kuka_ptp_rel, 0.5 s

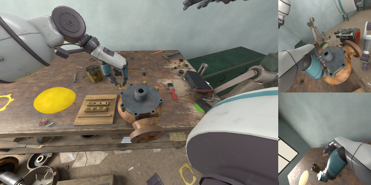R joints 33 137 -50 88 -134 -66 -34, 547 -679 507, 31 87 -38, 94 -34 -2, 84, tips 21 6 153, 30 110 155, 6 110 155. L joints 119 19 -82 104 119 -69 -44, 521 -181 260, -2 -2 -100, 59 81 -3, 2, tips 21 -43 153, 24 -74 155, 9 -55 79. Torso joints 427. Base. Head -38 48. Camera 202 -49 558, 52 -42 -74, -62 -78 0

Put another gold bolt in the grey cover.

R: PTP_REL {A1 0.06, A2 0.05, A3 -0.01, A4 -0.04, A5 0.01, A6 -0.06, A7 0.06}
R: GRIP(83.5)
L: PTP_REL {A1 4.59, A2 -8.06, A3 -0.05, A4 3.69, A5 -1.58, A6 5.66, A7 11.98}
L: GRIP(0.5)
